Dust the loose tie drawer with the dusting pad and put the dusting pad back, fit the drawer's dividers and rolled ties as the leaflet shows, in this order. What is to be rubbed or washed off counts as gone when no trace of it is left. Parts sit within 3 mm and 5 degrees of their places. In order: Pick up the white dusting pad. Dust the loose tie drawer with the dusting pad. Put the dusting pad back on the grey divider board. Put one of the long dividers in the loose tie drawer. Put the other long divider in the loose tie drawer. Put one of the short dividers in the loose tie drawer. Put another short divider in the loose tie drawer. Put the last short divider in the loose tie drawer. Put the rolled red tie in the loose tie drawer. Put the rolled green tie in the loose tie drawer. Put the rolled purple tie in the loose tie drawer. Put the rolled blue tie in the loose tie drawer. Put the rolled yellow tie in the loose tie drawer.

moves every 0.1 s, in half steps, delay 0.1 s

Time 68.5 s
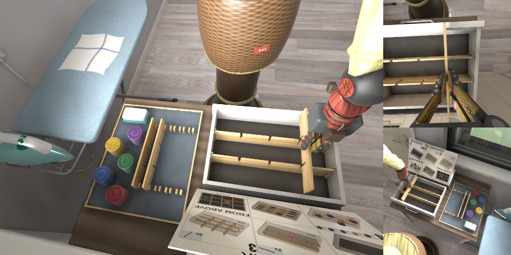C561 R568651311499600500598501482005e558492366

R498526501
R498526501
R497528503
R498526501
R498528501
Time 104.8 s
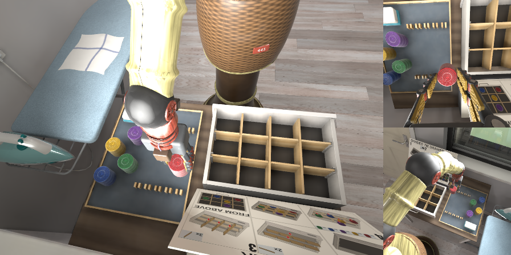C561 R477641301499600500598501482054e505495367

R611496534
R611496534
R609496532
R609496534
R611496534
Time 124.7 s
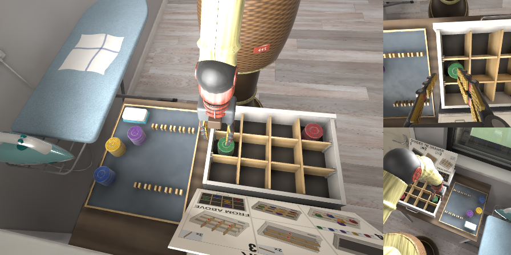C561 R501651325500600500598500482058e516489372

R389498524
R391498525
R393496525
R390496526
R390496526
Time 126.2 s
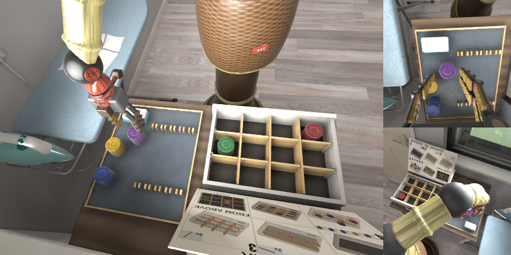C561 R430653339500600500598500482071e477500384

hold
hold
hold
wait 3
R504508501
R504520501
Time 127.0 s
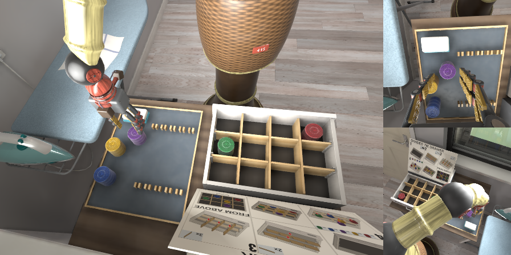C561 R430654339500600500598500482071e477501384

R504534501500498500500
R502538501
R503536503
R503528503
R501514502
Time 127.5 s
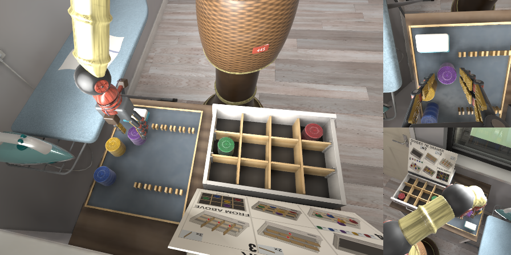C561 R430663339500600501598500482071e475507382

hold
hold
R501494502500500500480
R501496502
hold
hold
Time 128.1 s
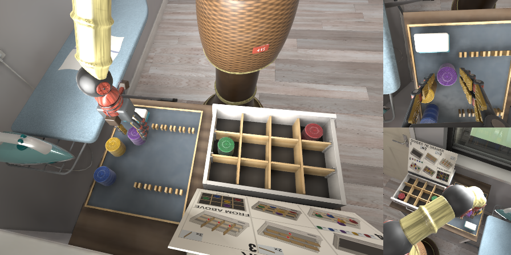C561 R430664339500600501598500482071e474509381

hold
hold
hold
hold
hold
R501496502499500502494
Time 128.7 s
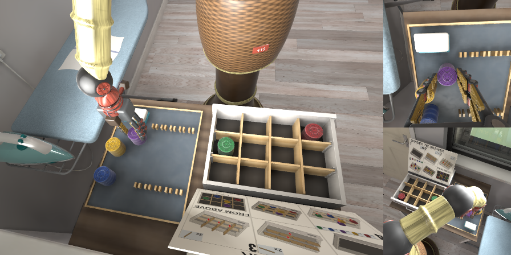C561 R430665339500600501598500482055e474509381

hold
hold
R501496502
hold
hold
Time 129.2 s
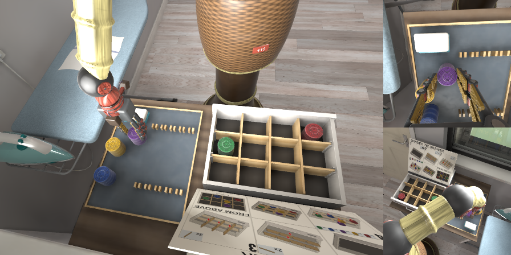C561 R430664339499600501598501482054e474509381

hold
R501478502
R501458502
R501428502
R505408504
R522400496501500498500
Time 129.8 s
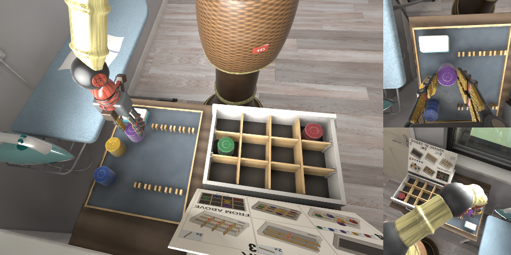C561 R430655339499600500598501482054e476503383

R546412486
R576446474
R595476465
R607496462
R605496462
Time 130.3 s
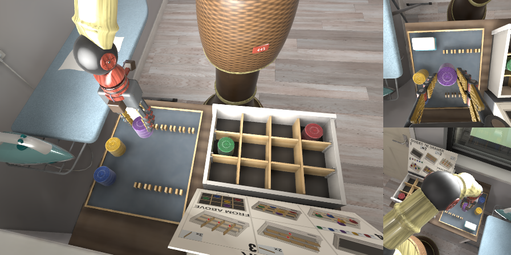C561 R444641334499600501598501482054e488489384

R606496464
R606496464
R606496464499502498500
R607496462
R607496462
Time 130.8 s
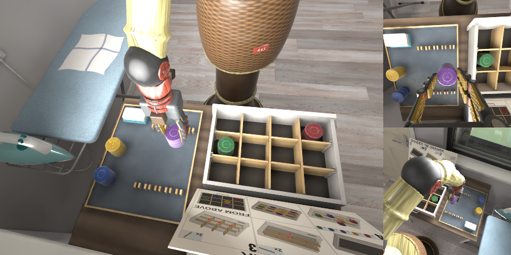C561 R473641323499600501598501482054e502487378

R607496462
R607496462
R605496462
R604496464
R606496464
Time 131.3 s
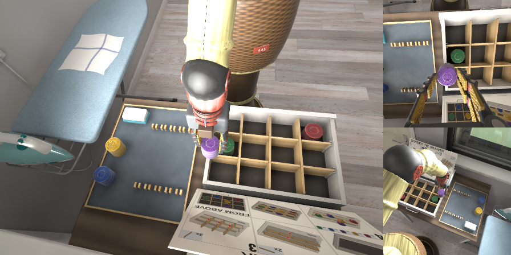C561 R500641312499600501598501481054e517486372

R607496462
R607496462
R605496462
R605496462
R605496462
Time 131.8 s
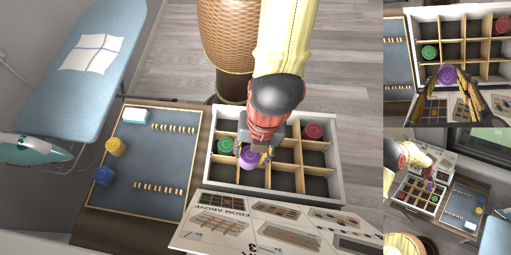C561 R525641303499600501598501482054e533488367

R602496463
R592498469
R576502474
R551506482
R528512491
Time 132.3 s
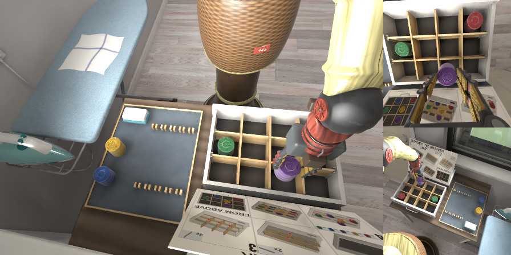C561 R549641293499600501598501482054e546492362

R509512498
R501508502
hold
hold
hold
hold
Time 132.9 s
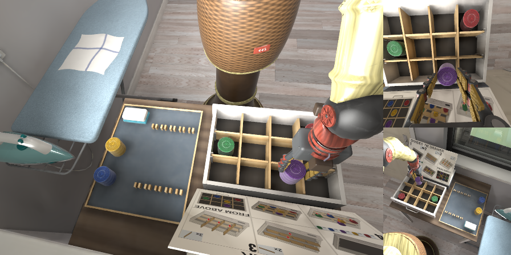C561 R553644292500600500598500481054e548494361

R498498499
R496498499
hold
hold
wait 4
R498512501
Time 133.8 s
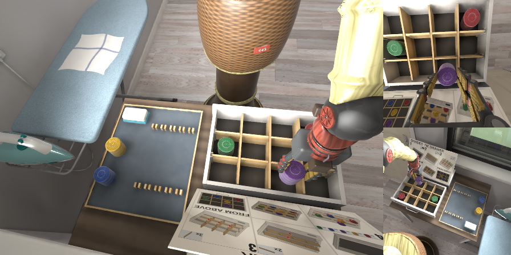C561 R553644292500600500598500481054e548495361

R496530501
R495548503
R496554501
R498550501
R499540502498500501500
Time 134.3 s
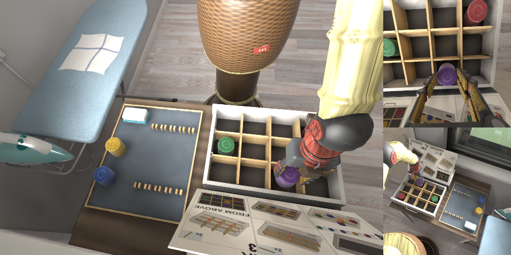C561 R552653291500600501598500481054e548501357

R499530504
R499524504
R499520504
R499518502
R499512502
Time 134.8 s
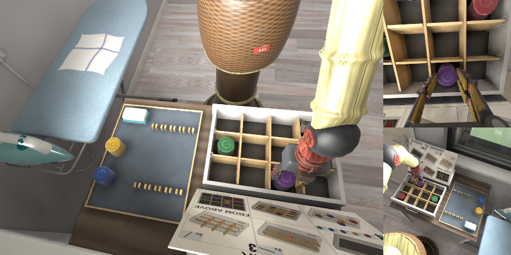C561 R552662291499600500598501482054e548508354

hold
hold
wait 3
R501498504
hold
hold
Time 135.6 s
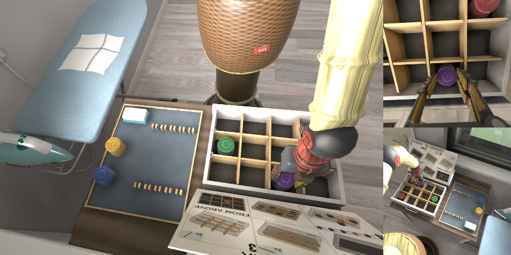C561 R552664291499600500598501481054e548509354

R499498502500500500510
R499498502500500500503
hold
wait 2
R499498502
hold
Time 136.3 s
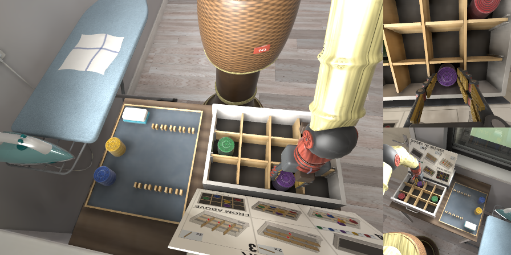C561 R552664292499600500598501482057e549509354

hold
R499480502
R497462503
R489440503
R475432507
R439446509
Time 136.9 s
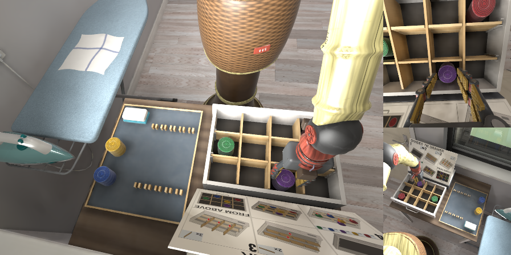C561 R551658292499600500598501482058e548504356

R406470514502500499500
R384490518
R381496515
R382498518
R386496519
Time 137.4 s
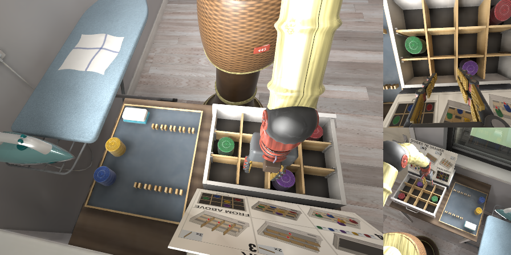C561 R529651295500600500598500481058e534498359

R386496519
R386496519
R386498521
R386496519
R387496517
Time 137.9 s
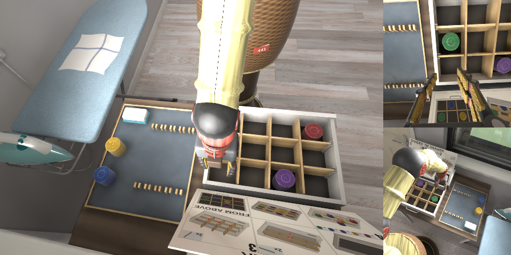C561 R499651299501600501598499482058e517498362

R388496513
R386496511
R385494508499500502513
R386496506
R385496502
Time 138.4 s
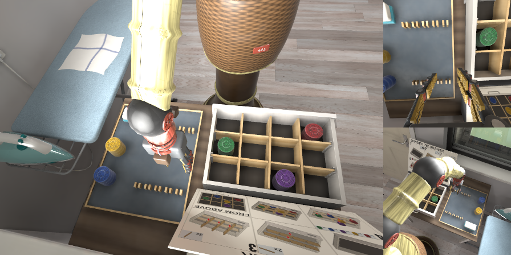C561 R469651302501600501598499481058e500502365

R385496500
R385496500
R387496501
R387496501
R386496498
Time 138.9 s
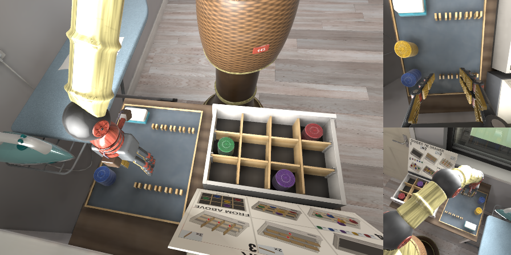C561 R439651302501600501598499481071e485512367

R388496499
R398498500
R413498500
R439502501
R464506502
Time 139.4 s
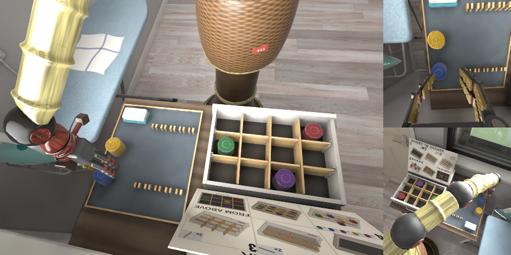C561 R411651302501600501598499481071e471526368

R487508502
R496504501
R499500502
hold
hold
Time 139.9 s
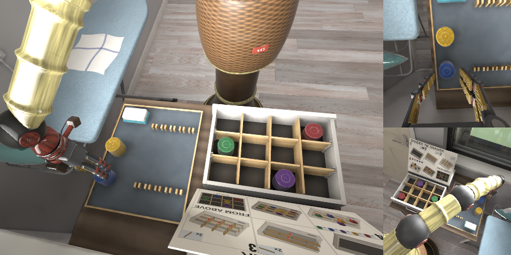C561 R406654301500600501598500481071e469531368

hold
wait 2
R506494502
hold
R505494504
hold
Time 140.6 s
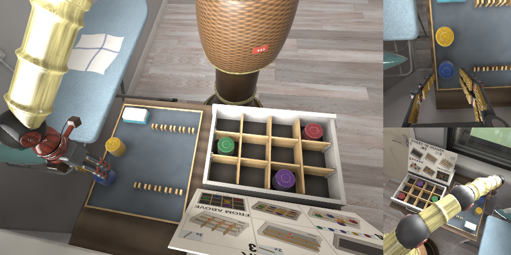C561 R406653301500600501598500481071e469531368

hold
hold
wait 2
R501508504
R499522504
R498536506
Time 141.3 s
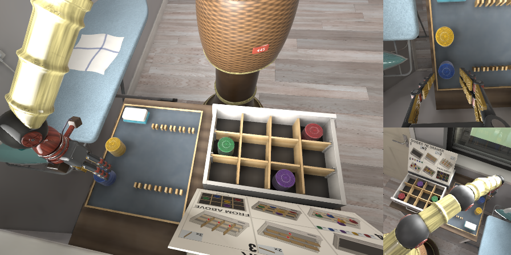C561 R406655302500600501598500481071e469531368

R499538504498498501500
R501534504
R503526503
R501512502
hold
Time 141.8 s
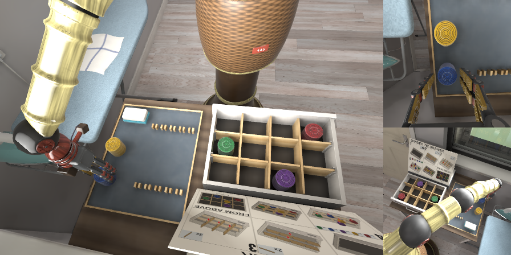C561 R406664302500600500598500482071e468539368

R501494502
R503496503500500500480
hold
hold
hold
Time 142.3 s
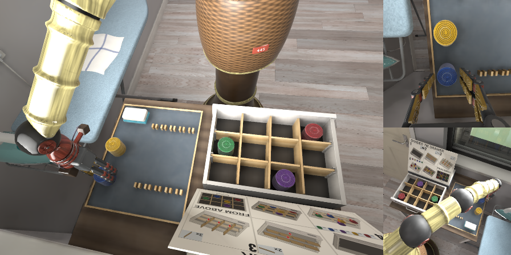C561 R406665302500600500598500482071e468540368

hold
hold
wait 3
R501494504500500500494
hold
hold
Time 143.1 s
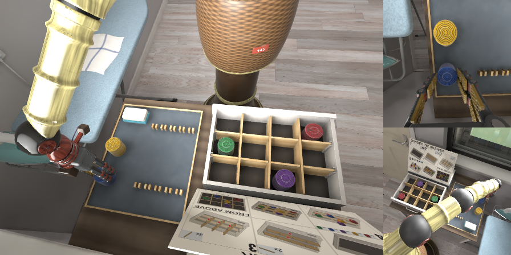C561 R406665302500600500598500482055e468540368

R503496503
hold
hold
hold
R501476502
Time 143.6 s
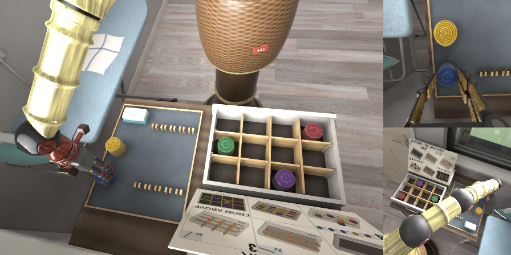C561 R406665302500600500598500482054e468540368

R501454502
R501422502
R508404507
R526398510
R553412518
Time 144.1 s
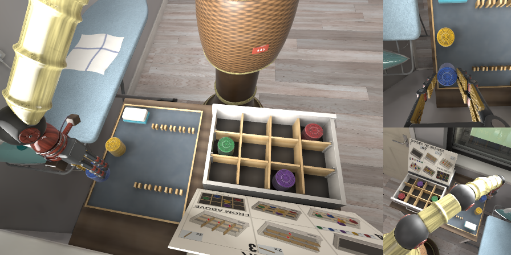C561 R406649302499600500598501482054e469528369

R584448526
R604476530
R615496535
R613496533
R613496535501502498500
